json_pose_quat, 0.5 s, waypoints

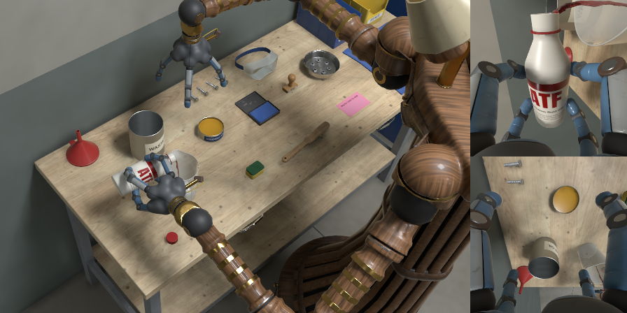R 712 -321 252, 0 0 -100, 0 100 0, 195, tips 0 -110 179, 109 0 179, 0 109 179, -109 0 179. L 819 57 202, 65 -71 -27, -66 -36 -66, 87, tips 0 56 178, 52 -6 177, 3 -51 178, -54 6 178. Camera 582 1082 1624, -2 -62 -78, -100 -6 7
{"right": {"position": [0.712, -0.321, 0.252], "rotation": [0.001, 0.000, -1.000, 0.000], "gripper": 0.195, "thumb": [0.000, -0.110, 0.179], "index": [0.109, 0.000, 0.179], "middle": [0.000, 0.109, 0.179], "ring": [-0.109, 0.000, 0.179]}, "left": {"position": [0.819, 0.057, 0.202], "rotation": [0.022, 0.560, -0.565, 0.606], "gripper": 0.087, "thumb": [0.000, 0.056, 0.178], "index": [0.052, -0.006, 0.177], "middle": [0.003, -0.051, 0.178], "ring": [-0.054, 0.006, 0.178]}}

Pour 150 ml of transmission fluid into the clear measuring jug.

{"left": {"position": [0.819, 0.057, 0.203], "rotation": [0.009, 0.553, -0.571, 0.607], "gripper": 0.072, "thumb": [0.000, 0.037, 0.173], "index": [0.027, 0.000, 0.170], "middle": [0.000, -0.028, 0.170], "ring": [-0.028, 0.000, 0.170]}}
